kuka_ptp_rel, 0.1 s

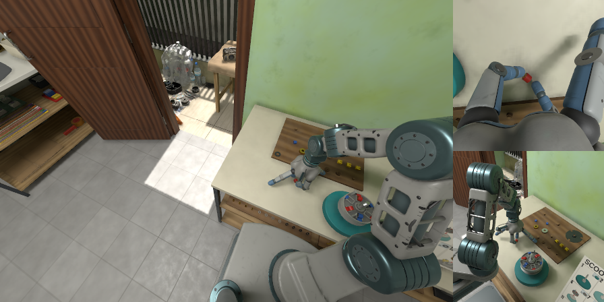R joints 49 -81 25 125 0 30 -4, 436 45 826, 0 0 -100, 81 59 0, 26, tips 0 -22 157, 124 0 138, 0 22 158, -124 0 138. Torso joints 583. Base. Camera 5 193 1543, 51 23 -83, 41 -91 0

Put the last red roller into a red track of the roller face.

PTP_REL {A1 -0.06, A2 0.09, A3 0.36, A4 -0.06, A5 0.00, A6 -0.29, A7 -0.03}
GRIP(25.4)
